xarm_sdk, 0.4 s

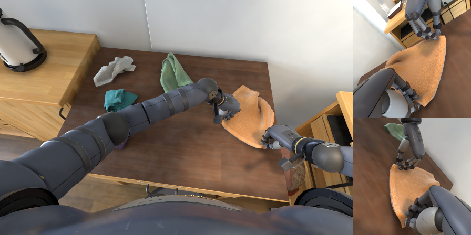R 333 -336 837, 5 1 -100, 95 31 5, 1, tips 15 37 126, 20 53 126, 2 52 126, -12 47 122, -27 49 109. L 454 -205 817, 1 -2 -100, -12 99 -2, 0, tips 14 -36 125, 20 -51 126, 5 -51 125, -12 -47 122, -27 -49 109. Base. Head 0 62. Camera 114 1 1456, 47 0 -88, 0 -100 0
right.set_servo_cartesian([333.4, -335.8, 837.3, 177.1, 0.2, 108.1])
right.set_gripper_position(8)
right.move_thumb(15.1, 36.8, 125.6)
right.move_index(20.2, 53.0, 126.2)
right.move_middle(2.0, 52.3, 126.1)
right.move_ring(-12.4, 46.6, 121.9)
right.move_little(-27.1, 49.0, 109.3)
left.set_servo_cartesian([454.0, -204.8, 816.8, -178.7, 0.3, -172.8])
left.set_gripper_position(0)
left.move_thumb(13.9, -36.0, 124.8)
left.move_index(20.3, -51.0, 125.8)
left.move_middle(5.1, -50.9, 125.1)
left.move_ring(-12.3, -46.7, 121.7)
left.move_little(-27.2, -49.4, 109.1)
base.move(0.0, 0.0, 0.0)
head.move(0.0, 62.0)

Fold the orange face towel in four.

right.set_servo_cartesian([335.4, -337.3, 840.0, 177.5, 0.0, 107.6])
right.set_gripper_position(0)
right.move_thumb(19.2, 76.3, 105.8)
right.move_index(19.3, 31.2, 115.9)
right.move_middle(4.5, 40.8, 120.1)
right.move_little(-27.5, 49.8, 109.3)
left.set_servo_cartesian([454.3, -204.3, 818.5, -178.8, 0.2, -172.8])
left.set_gripper_position(1)
left.move_thumb(19.2, -72.0, 107.1)
left.move_index(18.8, -29.5, 116.3)
left.move_middle(5.2, -41.8, 119.7)
left.move_ring(-12.3, -46.6, 121.7)
left.move_little(-27.9, -49.5, 109.0)
